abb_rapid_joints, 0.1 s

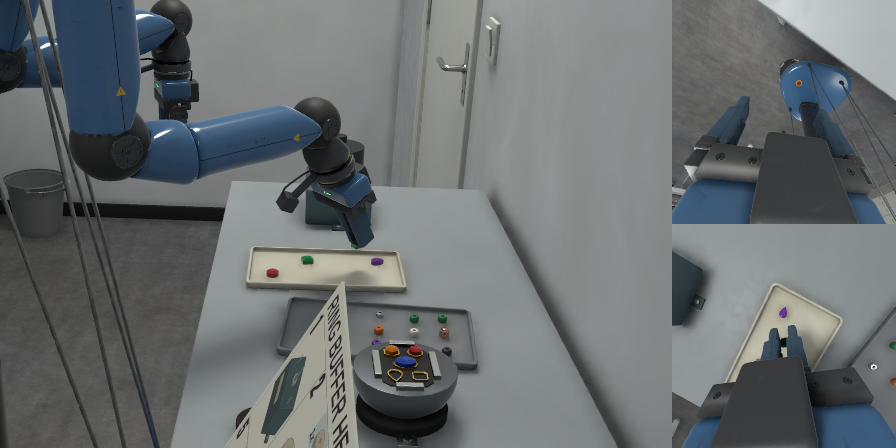R joints -18 -4 97 1 -66 -1, 491 -79 926, 43 15 -89, 33 -94 0, 13. L joints 22 -25 129 0 -104 -22, 263 288 982, 0 0 -100, 0 -100 0, 94. Torso joints 845. Base. Camera -38 -1316 1486, 34 86 -37, 94 -35 5
T_ROB_R: MoveAbsJ [-18.2,-4.0,97.1,0.5,-66.0,-1.0], vmax, fine, tool0;
T_ROB_R: g_MoveTo 12.7;
T_ROB_L: MoveAbsJ [21.6,-25.2,129.0,0.0,-103.8,-21.6], vmax, fine, tool0;
T_ROB_L: g_MoveTo 94.0;
Set_torso [845.0];
Set_base [0.0,0.0,0.0];

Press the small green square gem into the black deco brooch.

T_ROB_R: MoveAbsJ [-11.8,-7.4,103.3,1.7,-68.9,-3.6], vmax, fine, tool0;
T_ROB_R: g_MoveTo 0.5;
Set_base [0.0,0.1,0.0];
